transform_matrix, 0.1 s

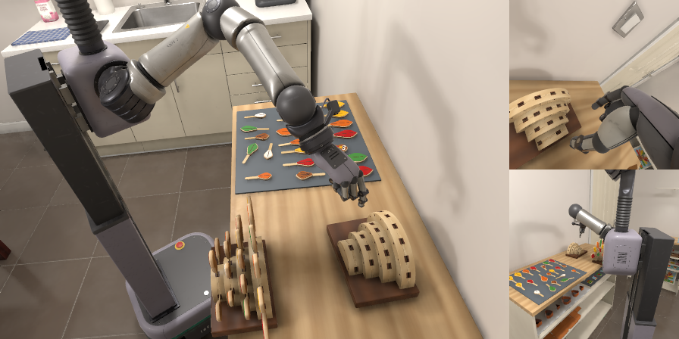R 336 -617 215, 14 -6 -99, 4 -100 6, 36, tips 13 6 105, 13 73 105, 5 37 63, -8 34 55. Base. Camera -18 -939 712, 33 67 -67, 84 -53 -11
matrix: 0.989 0.044 0.139 0.336 0.052 -0.997 -0.055 -0.617 0.136 0.062 -0.989 0.215; gripper: 0.036; thumb: 0.013 0.006 0.105; index: 0.013 0.073 0.105; middle: 0.005 0.037 0.063; ring: -0.008 0.034 0.055
base: 0.000 0.000 0.000

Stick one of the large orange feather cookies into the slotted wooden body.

matrix: 0.937 0.328 0.124 0.380 0.334 -0.942 -0.030 -0.601 0.107 0.069 -0.992 0.237; ring: -0.008 0.034 0.056
